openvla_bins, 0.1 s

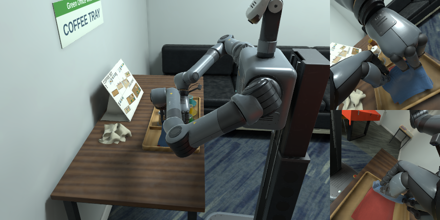R 107 63 1378, 7 87 48, -12 49 -87, 0, tips 15 35 124, 24 51 125, 6 50 125, -13 48 121. L 14 58 1390, 7 88 48, -13 48 -87, 0, tips 17 -36 123, 24 -52 125, 6 -54 124, -13 -47 121. Base. Camera 868, -2 -87 -49

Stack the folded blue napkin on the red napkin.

129 130 134 128 128 128 0 128 128 128 128 128 128 128 128 128 128 128 128 128 131 133 128 128 128 0 128 128 128 128 128 128 128 128 128 128 128 128 128 128 128
